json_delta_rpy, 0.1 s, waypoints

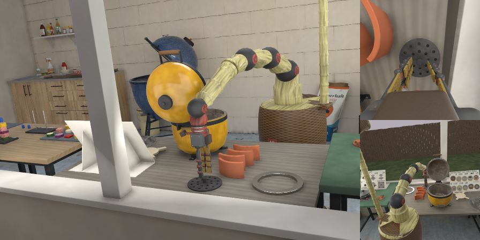R 845 102 63, 0 0 -100, 93 38 0, 46. Base. Camera 1833 1170 671, -62 -74 -25, -75 66 -11

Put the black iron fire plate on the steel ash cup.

{"arm": {"position": {"x": 0.0, "y": 0.0, "z": -25.0}, "rotation": {"roll": -0.4, "pitch": 0.0, "yaw": 0.2}}, "base": {"forward": -0.3, "left": 0.5, "turn_left": 0.0}}
